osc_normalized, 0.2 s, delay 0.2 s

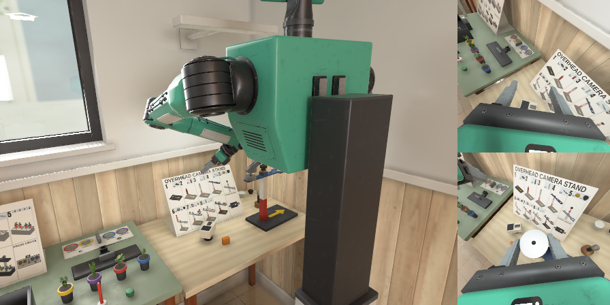R 556 -209 333, 50 51 -70, 71 -71 0, 57. L 579 25 373, 50 58 -65, 76 -65 0, 69. Base. Camera -496 534 766, 83 -49 -26, -51 -86 -3

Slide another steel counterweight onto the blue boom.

[0.008, 0.000, -0.018, 0.000, 0.000, 0.000, 0.14, 0.000, 0.000, 0.000, 0.000, 0.000, 0.000, -0.26, 0.000, 0.000, 0.000]
